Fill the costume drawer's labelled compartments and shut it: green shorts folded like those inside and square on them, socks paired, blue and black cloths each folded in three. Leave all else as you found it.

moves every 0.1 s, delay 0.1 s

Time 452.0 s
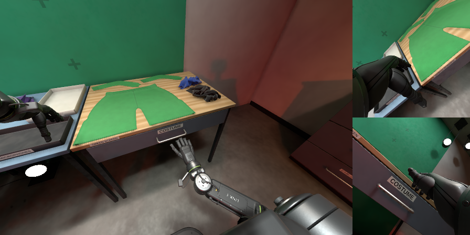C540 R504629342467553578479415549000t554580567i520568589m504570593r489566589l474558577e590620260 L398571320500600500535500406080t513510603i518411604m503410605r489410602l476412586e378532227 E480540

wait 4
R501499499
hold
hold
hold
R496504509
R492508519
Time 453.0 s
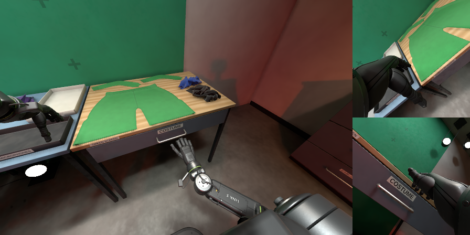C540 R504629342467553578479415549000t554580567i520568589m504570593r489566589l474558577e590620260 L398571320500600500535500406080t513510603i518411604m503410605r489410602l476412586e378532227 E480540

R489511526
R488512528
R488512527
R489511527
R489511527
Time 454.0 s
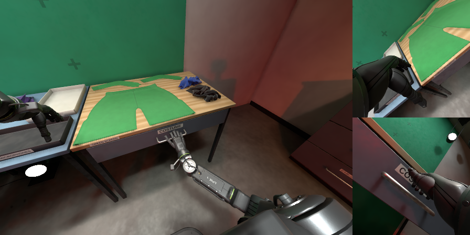C540 R494639364467553578479415549000t554580567i520568589m504570593r489566589l474558577e573625273 L398571320500600500535500406080t513510603i518411604m503410605r489410602l476412586e378532227 E480540

R498507506
R499509503500499500500
R500510500
R501511500
R501512499
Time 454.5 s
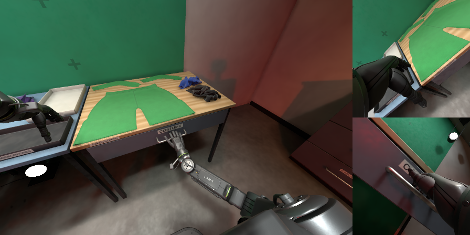C540 R493643367466553578479415548000t554580567i520568589m504570593r489566589l473560577e571625276 L398571320500600500535500406080t513510603i518411604m503410605r489410602l476412586e378532227 E480540

R501513500l500496499
R501511499
Rl500490499
Rl500488499
Rl500487499
Rl500486498
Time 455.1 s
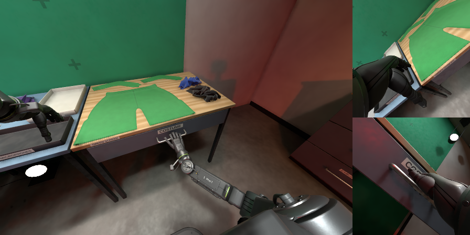C540 R494645367467552579477415547000t554580567i520568589m504570593r489566589l473566577e571625277 L398572320500600500535500406080t513510603i518411604m503410605r489410602l476412586e378532228 E480540

Rl500484498
R502507497l500484497
R503507494l500483497
R505507491l501482496
R505506489l501481495
R506506488l501481495
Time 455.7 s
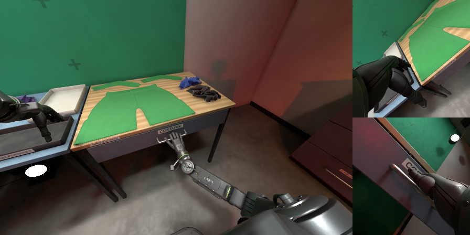C540 R494645366467553578476415547000t554580567i520568589m504570593r489566589l472565577e572625276 L398572320500600500535500406080t513510603i518411604m503410605r489410602l476412586e379532228 E480540

R506508487l501482494
R507508487l501482493
R507509487l502481493
R507509487l502481492
R508509487l502482492
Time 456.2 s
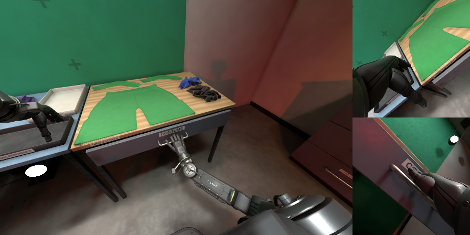C540 R496644362467553578475415547000t554580567i520568589m504570593r489566589l470562577e575625273 L398572320500600500535500406080t513510603i518411604m503410605r489410602l476412586e379532228 E480540

R509510485l503482493
R510510481l503485494
R511509479
R511504478499503503500m500502502
R511504478m500503503l503492493
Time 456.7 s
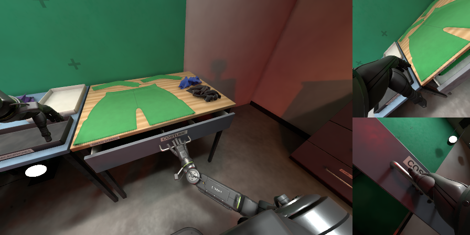C540 R498646355465553577476415547000t554580567i520568589m504568591r489566589l469550576e580624268 L398571320500600500535500406080t513510603i518411604m503410605r489410602l476412586e378531227 E480540

R511504479m500504504l503493493
R511504479l501493493
R511504479m500505505l502495494
R511504478
R511504478m499505505l501496495
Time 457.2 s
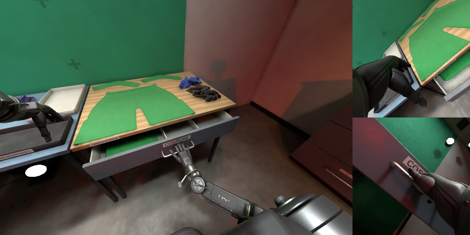C540 R502646346464552577476415546000t554580567i520568589m504568592r489566589l470550576e586622263 L398571320500600500535500406080t513510603i518411604m503410605r489410602l476412586e378532227 E480540

R510504478m499505504
R510503479l500496495 L501499499
R511503479
R511503478l500496495
R511502478l500497495
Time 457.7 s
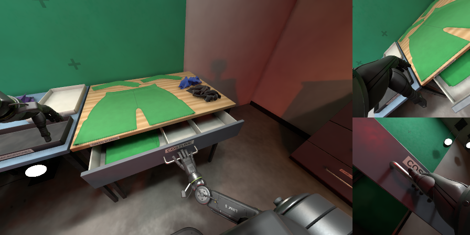C540 R506646336464552577477415547000t554580567i520568589m505571594r489566589l469552576e591620258 L398571320500600500535500406080t513510603i518411604m503410605r489410602l476412586e378532227 E480540

R511502478l499497495
R511502479t500500501
R511502479m498502503
R511501479m498501502l499496495
R511501478
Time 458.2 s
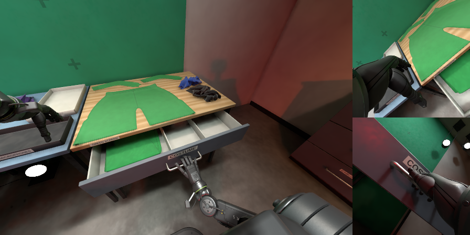C540 R510646327463552577477415547000t555580567i520568589m505572594r489566589l469554576e596617253 L398571320500600500535500406080t513510603i518411604m503410605r489410602l476412586e378532227 E480540

R511501478m498500502l499496495
R512501478l499496495
R512501479m498499502l498496495
R512501479l499496495
R512501479m498499501l498496495
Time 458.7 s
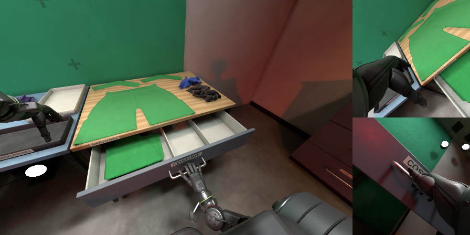C540 R514646318463552577477415547000t554580567i520568589m504571594r489566589l468555576e600613249 L398571320500600500535500406080t513510603i518411604m503410605r489410602l476412586e378532227 E480540

R512501479
R512501479l499496496
R511501480m499501501l498496496
R509501486l499496496
Rl498496496
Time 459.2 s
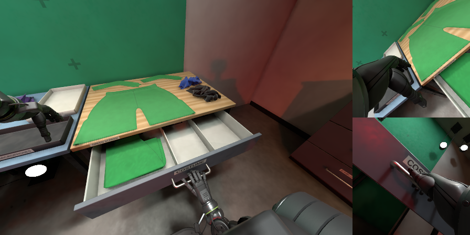C540 R518647309464553577477415547000t555580567i520568589m503569594r489566589l469555576e604609245 L398571320500600500535500406080t513510603i518411604m503410605r489410602l476412586e378532227 E480540

R504501497m500502501l499496497
Rl498496497
Rt499499501
Rm500503501
R505501495t499499501
R506501491
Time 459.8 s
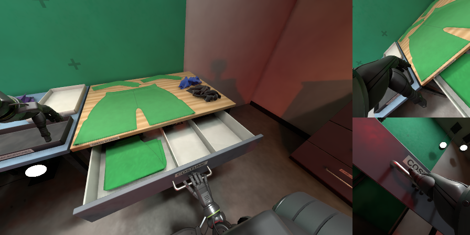C540 R519647308464553577477415548000t553581566i520568589m504569594r489566589l469555576e604609244 L398571320500600500535500406080t513510603i518411604m503410605r489410602l476412586e378532227 E480540

R507501488
R508501487t499499502
R508501488m500504501
R508501488l498497497
R507501488
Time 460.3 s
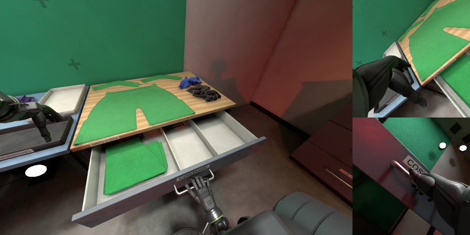C540 R521647303464553577477415548000t553581566i520568589m504569593r489566589l469555576e606607243 L398571320500600500535500406080t513510603i518411604m503410605r489410602l476412586e378532227 E480540

R507501488
R508501488m500504501
R508500488
R508500488m500504501l498496498
R507500488
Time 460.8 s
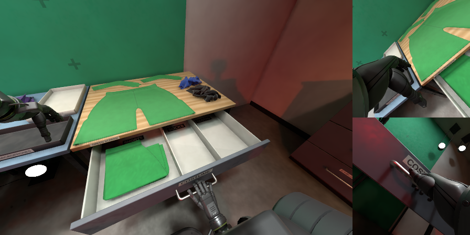C540 R523647299464553577477415548000t553581566i520568589m504570593r489566589l469555576e607605242 L398571320500600500535500406080t513510603i518411604m503410605r489410602l476412586e378532227 E480540

R508501487t499499503
R508501487m500505501
R508501488t500499503
R507501488
R508500488t499499503l498497497
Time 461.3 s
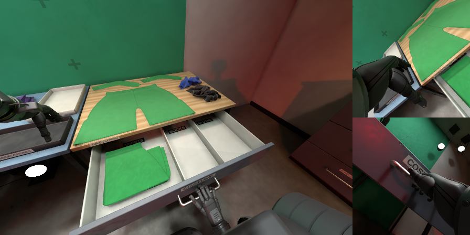C540 R524647294465554577477416548000t554581567i520568589m504570593r489566589l469555577e609603240 L398571320500600500535500406080t513510603i518411604m503410605r489410602l476412586e378532227 E480540

R508500488t500498503
R508500488
R508501488t499499503l499497497
R508501488m499505501l498497497
R507501488t498499503
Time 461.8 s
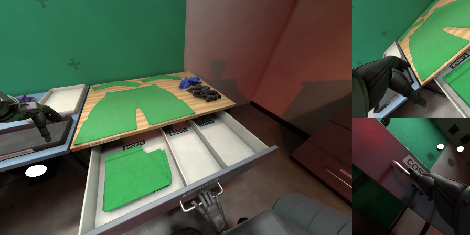C540 R527647289465554577477416549000t555580567i520568589m504570593r489566589l469556577e610601239 L398571320500600500535500406080t513510603i518411604m503410605r489410602l476412586e378532227 E480540

R507500488t499498503m499505501
R507500488t499498503
R506500491
Rt500497502
Rt500497501
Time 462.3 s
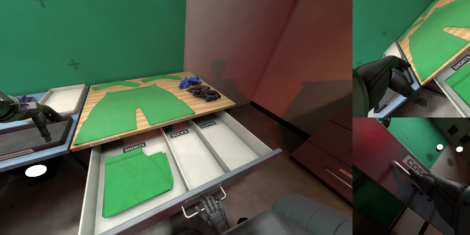C540 R528647285464554577477416549000t552581568i520568589m504570594r489566589l469556577e611599238 L398571320500600500535500406080t513510603i518411604m503410605r489410602l476412586e378532227 E480540

Rt502497501
Rt505496502
Rt505496502 E503501
Rt505496502m499505500 E519509
Rt506496502 E546522
Rl498496496 E569534
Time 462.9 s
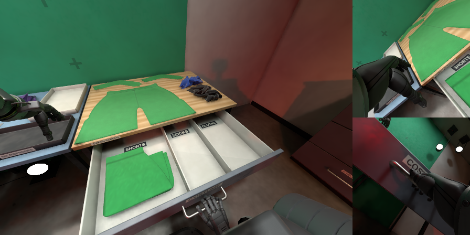C540 R529646284466554577479416549000t550582567i520568589m504570593r489566589l469556577e611599235 L399571322500600500533500406080t513510603i518411604m503410605r489410602l476412586e378531230 E481541

R503501498t506496502 E575537
Rt506496502 E557529
Rl498497497
Rm499504502
hold
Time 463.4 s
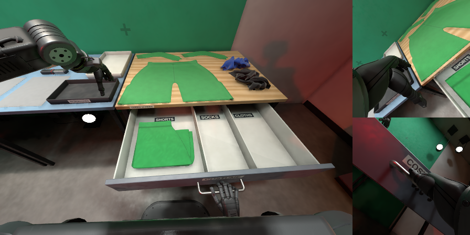C549 R545643275491554584495416553000t553581567i520568589m504571593r489566589l469555576e607596203 L433568351500600500502500400080t513510603i518411604m503410605r489410602l476412586e384528270 E499550

hold
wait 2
R502500502t504496502
R502499506
R502499510l498497498
R501499513
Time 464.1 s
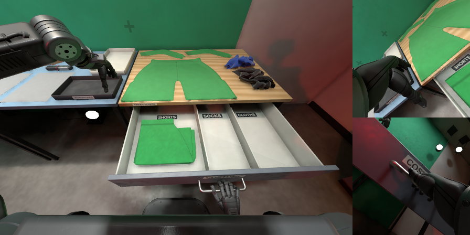C550 R546643275493553584495415553000t553580567i520568589m504570593r489566589l469555576e607596202 L435568352500600500501500400080t513510603i518411604m503410605r489410602l476412586e385528272 E500550

R501499515
R501498515t503497502l498499498
R501498518m499507503
R501499521t503498502l498500498
R501499524t503498502m499508503
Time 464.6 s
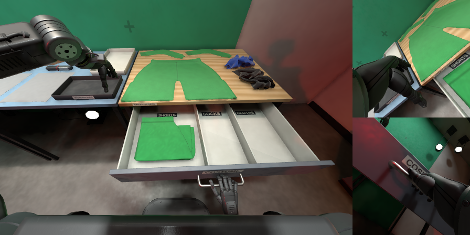C550 R545643280493552585496415552000t555579567i520568589m504568593r489566589l469554576e606598204 L435568352500600500501500400080t513510603i518411604m503410605r489410602l476412586e385528272 E500550

R501499525m499509502l498500498
R501499525t500499501l498500498
R501499525t498500501m499509502
R501498525t498500501
R501498525m499509502l498500498
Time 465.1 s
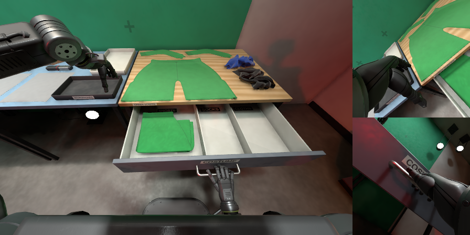C550 R545643289493552585496415552000t558578567i520568589m504569593r489566589l469555577e605602207 L435568352500600500501500400080t513510603i518411604m503410605r489410602l476412586e385528272 E500550

R500498525t499500502
R501498525m499510502
R501498524
R501498524
R501498524t498500501m499510502
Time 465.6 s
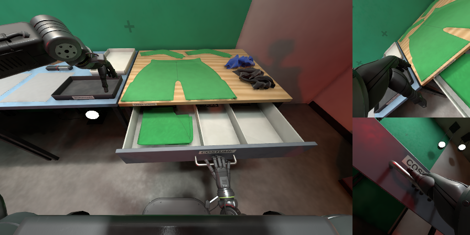C550 R544643300493552585497415552000t556579568i520568589m504569593r489566589l469556577e602606212 L435568352500600500501500400080t513510603i518411604m503410605r489410602l476412586e385528272 E500550

R501498525
R501498525
R501498525t500499501m499511502
R501498524t499499501
R500498524
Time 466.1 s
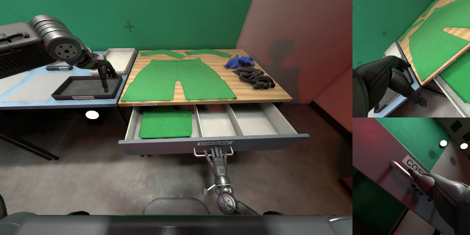C550 R544643311493552585497415552000t554581567i520568589m504569593r489566589l469556576e600610217 L435568352500600500501500400080t513510603i518411604m503410605r489410602l476412586e385528272 E500550

R500498524t500499501
R500498524t502498501
R501498524
R501498524
R501498524m500511502
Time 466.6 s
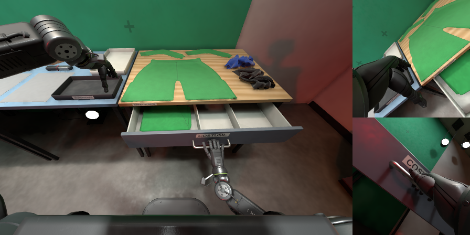C550 R543643321493553585497415552000t552581567i520568589m504570593r489566589l468556576e597614222 L435568352500600500501500400080t513510603i518411604m503410605r489410602l476412586e385528272 E500550

R500498524
R500498524
R500497523t503498501
R501498516
hold
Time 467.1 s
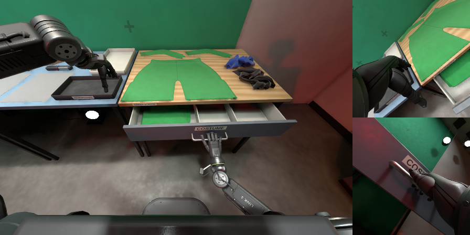C550 R542643332493553585497415552000t552581567i520568589m504570593r489566589l468556576e594617228 L435568352500600500501500400080t513510603i518411604m503410605r489410602l476412586e385528272 E500550

Rt503498501
Rt503498501m500512502
Rt504498501l498498499
R501497501
R501495498
R501493495t503497501
R501489494t502498500
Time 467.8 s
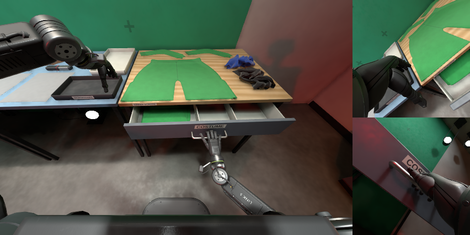C550 R542643333494553585497415553000t556580567i520568589m504570594r489566589l468556577e593618229 L435568352500600500501500400080t513510603i518411604m503410605r489410602l476412586e385528271 E500550

R501485494t498501500l499498497
R501482494t497502499m500509501
R501482495l500498496
R501486497m500499499l499498497
R501487498m500492498l503502501
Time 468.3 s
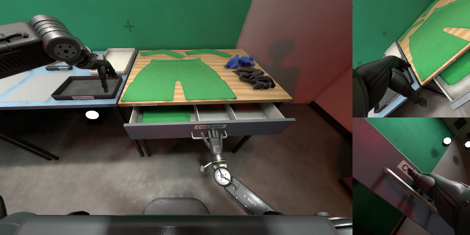C550 R543637331494553585497415553000t555580567i520568589m504580595r489566589l467554575e595617227 L435568352500600500501500400080t513510603i518411604m503410605r489410602l476412586e385528271 E500550

R501485493m500491498l505503502
R501482486
R501481482
R501481481l502500500
R501482482l501500500
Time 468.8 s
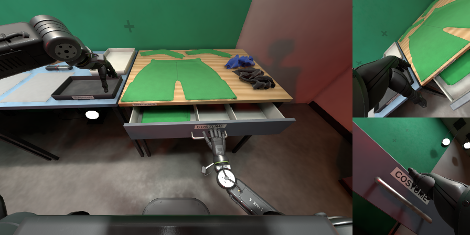C550 R543630327495553585497415553000t554580567i520568589m504571593r489566589l472557577e597614223 L435568352500600500501500400080t513510603i518411604m503410605r489410602l476412586e385528271 E500550

R501483483
R500488488
hold
R500498498
hold
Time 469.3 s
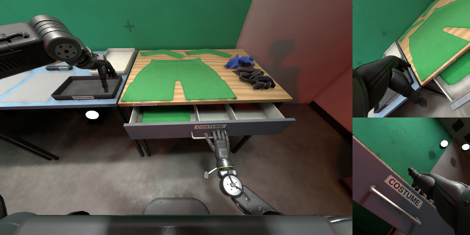C550 R543624321495553585497415553000t554580567i520568589m504571593r489566589l473557577e600611219 L435568352500600500501500400080t513510603i518411604m503410605r489410602l476412586e385528272 E500550

hold
R501498499 L500497499
R501493499e500493500 L500492499e500492500
R500485499e500485500 L500485499e500484500
R500477499e499478500 L501477499e500477500
R500470499e500475500 L501470499e500474500
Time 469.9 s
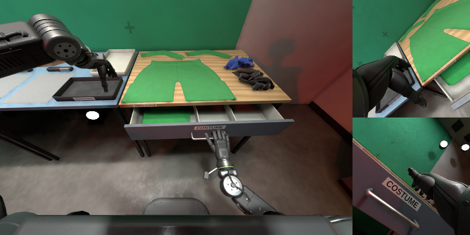C550 R543624321495553585497415553000t554580567i520568589m504571593r489566589l473557577e600612219 L435568352500600500501500400080t513510603i518411604m503410605r489410602l476412586e385529271 E500550

R500470500e500474500 L501469499e500474500
R500471500e500474501 L500471499e500473500
R501473500e500474501 L500473499e500473500
R501474499e500474500 L500474499e500474500
R500474499e500475500 L500474499e500475500
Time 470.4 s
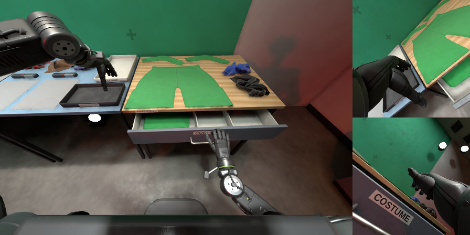C550 R543622321495553585497415553000t554580567i520568589m504571593r489566589l473557577e600612219 L435566352500600500501500400080t513510603i518411604m503410605r489410602l476412586e385529271 E500550

R500474499e500475500 L500474499e500475500
R500475499e500475500 L500474499e500475500
R501476499e500475500 L501476499e500475500
R500480499e499476500 L501480499e500477500
R500487499e499482500 L501487499e499483500
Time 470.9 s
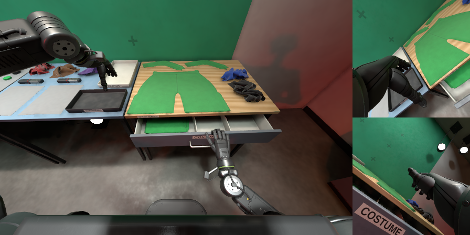C550 R543623321495553585497415553000t554580567i520568589m504571593r489566589l473557577e600612219 L435567352500600500501500400080t513510603i518411604m503410605r489410602l476412586e385529271 E500550

hold
hold
L500499499
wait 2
Rt501498501i500500501
Rt509483512i499504509m500502503r500501502
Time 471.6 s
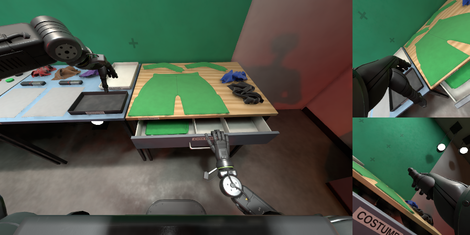C550 R543624321495553585497415553000t554580567i520568589m504571593r489566589l473557577e599611219 L435568352500600500501500400080t513510603i518411604m503410605r489410602l476412586e385528271 E500550

Rt505457528i498513516m500507507r500507507l501505506
Rt483434535i498517513m500512509r500515511l502515511
Rt453428525m499516508r501517510l503525509
Rt457449510r501514506l502524502
Rt470472499i500503500l502512499
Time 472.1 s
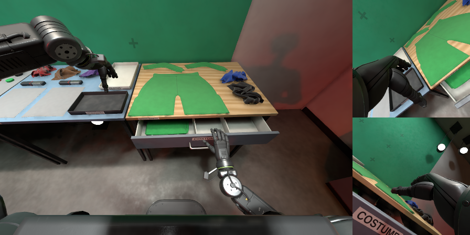C550 R543624321495553585497415553055t543517604i518586605m504584603r489581600l475574588e600611219 L435568352500600500501500400080t513510603i518411604m503410605r489410602l476412586e385528271 E500550

Rr500504500
Rt495496499r500503500l501501499
Rr500502500
R498497501497498499500t499505501i500492501m500493500r500494500l500498501 L502502501500502500500t500495501i500505501m500506500r500506500l500504502
R492491503491494497500t499511501i500488501m500488500r500488500l500493504 L505507506501507500500t500489501i500511501m500511500r500511500l500508504
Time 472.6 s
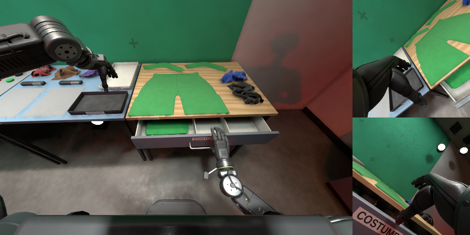C550 R543624321495553585497415553081t513489603i518589604m503590605r490590602l477587586e600611219 L435568352500600500501500400080t513510603i518411604m503410605r489410602l476412586e385528271 E500550

R487485505487490496500t500506502i500497501m500498501r500493500l500495503 L507512510501510500500t500492501i500506501m500512500r500511500l500508504
R483483506485488495500t500519503i500493501m500497501r500496500l500496502 L508514513500512500500t500495500i500504500m500505500r500505500
R482483506484487495500t500500499i500497500m500495500r500497500l500496502 L508515513500512500500t500499500i500501500m500499500r500503500
R482483505484487495500t500497498i500499499m500496499 L509515513500513500500t500489501i500506501m500501500
R483484505484487495500t500494498i500500499m500496500 L508515512501513500500t500498500i500501500
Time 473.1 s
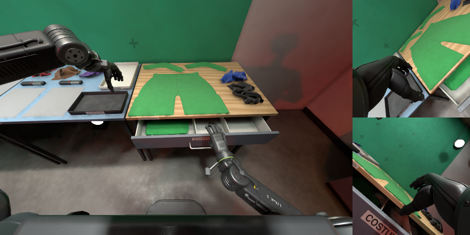C550 R537619323488568572484427566060t513505607i518576606m503581606r490579602l476580590e606608229 L437573357500600500486500401067t513500605i518421606m503421605r490422602l476421590e386530275 E500550

R483484505483487494500t500500499i500501500m500499500r500499500 L508514512501513500500t500494500i500502500
R483484505483488494500t500518500i500491500m500494500 L508514513501512500500t501484499i500508500m500505500
R482484505483488495500t500502500i500499500m500499500 L508514513500512500500t500501500i500498500m500501500
R482484505483488495500 L508515513500512500500t500507499i500498499
R482484505483487495500 L508514512500513499500m500498500
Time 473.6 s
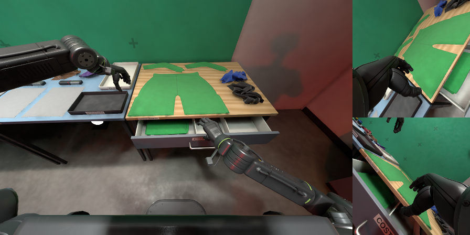C550 R529613325484585550464448578052t513509605i518573606m503575605r490577602l476578591e611601251 L441581363500600500467500406048t513487605i518427606m503425605r490423602l476421590e389533280 E500550

R482484506484487495500 L508514512501513499500
R482484506484487495500 L508514512501512500500t500502500
R476487500486486495500 L508515512501511500500e511507514
R466492490491484495500 L508514510500511500500
R457497482495482495500e475498535 L507513509500510500500
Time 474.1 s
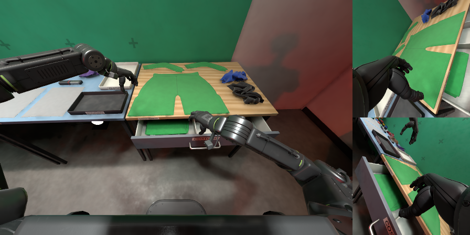C550 R520606327485596524445472578062t513502605i518576606m503576605r490577602l476578591e607595272 L445587369500600500449500414062t513498604i518423605m503423605r490423602l476421590e393537286 E500550

R452500478497481496500e476489537 L506513508500510500500
R451501477497481496500e475483539 L506513508501509500500
R452502477497481496500e473481538 L506513508501509500500
R452501477497482496500e469479538 L506513508500509500500
R452501477497482496500e465480536 L506513508500510500500
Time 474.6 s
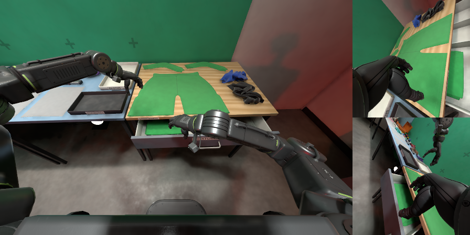C550 R500606318487598514422482560062t513502605i518576606m503576605r490577602l476578591e595591288 L448594373500600500436500423062t513498604i518423605m503423605r490423602l476421590e397541291 E500550

R451501478498481496500e460484532 L506513508500510500500
R451501478498481496500e458482530 L507513508501510500500
R451501477497481496500e455483526 L507513508501509500500
R452501477497481496500e452487521 L507513508500509500500
R451501477497481496500e450491516 L507513508500509500500
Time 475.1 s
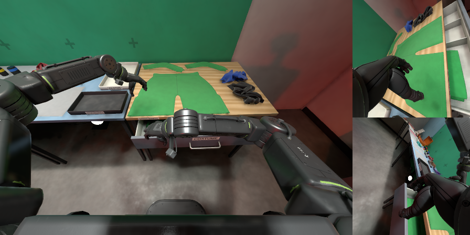C550 R478607308492599507407490535062t513502605i518576606m503576605r490577602l476578591e576582303 L450600378500600500425500434062t513498604i518423605m503423605r490423602l476421590e402547296 E500550

R451501477497482497500 L507513508500510500500
R451501477497482497500 L507513508501510500500
R451501477498482497500 L507513508501510500500
R461501481498485497500 L506510506501507500500
R477500488499491499500 L504506502500504500500
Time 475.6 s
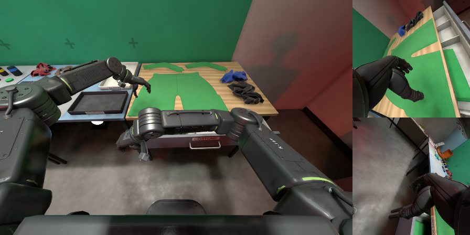C550 R456608297499600501400499507062t513502605i518576606m503576605r490577602l476578591e552578308 L453607382501600500416501446062t513498604i518423605m503423605r490423602l476421590e410553301 E500550

hold
hold
hold
hold
B502501499
